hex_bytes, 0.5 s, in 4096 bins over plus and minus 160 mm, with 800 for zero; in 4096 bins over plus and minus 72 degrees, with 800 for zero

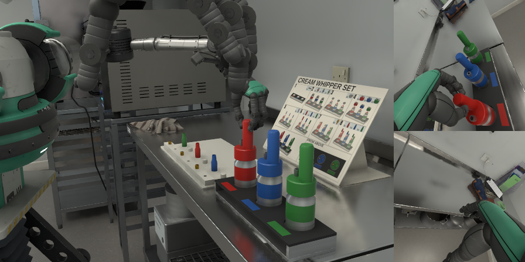R -29 28 287, -1 100 0, 99 1 -13, 96, tips 15 -12 123, 21 106 124, 4 106 125, -13 107 122, -28 104 102. L 121 223 922, 1 100 -1, -66 1 75, 18, tips 16 -30 123, 23 -63 125, 6 -63 125, -10 -42 56, -22 -42 51. Base. Camera 426, -1 25 97, 100 3 0

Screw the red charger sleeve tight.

8008008008008008000008008008008008008008008008008008008008008008007FB80782E7E8801913F838187527997F38637D77FD8677CF800800800800800800800800800
